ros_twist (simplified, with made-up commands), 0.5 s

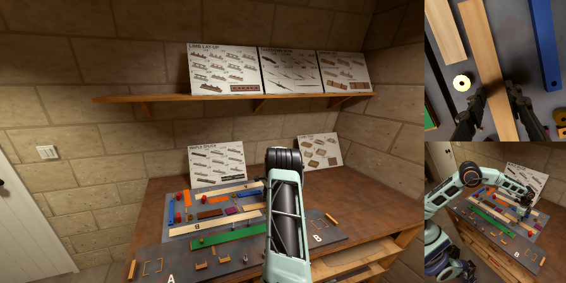R 551 -346 35, 0 -1 -100, 100 -1 0, 37. Base. Camera 10 114 691, 90 -21 -39, -23 -97 0

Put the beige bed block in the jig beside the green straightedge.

twist: {linear: {x: -0.002, y: 0.003, z: 0.053}, angular: {x: 0.00, y: 0.00, z: 0.00}}
gripper: {position: 0.026}
cmd_vel: {linear: {x: 0.000, y: 0.000}, angular: {z: 0.000}}
